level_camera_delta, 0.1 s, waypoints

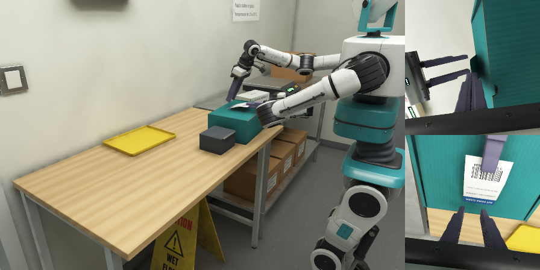R 137 378 1380, -32 93 19, -52 0 -86, 36. L 218 395 1317, -86 7 51, 6 100 -4, 0. Base. Camera 536, 0 38 92, 100 1 0

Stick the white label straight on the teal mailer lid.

R496510493500500501500 L501504499500501500501 B500500500
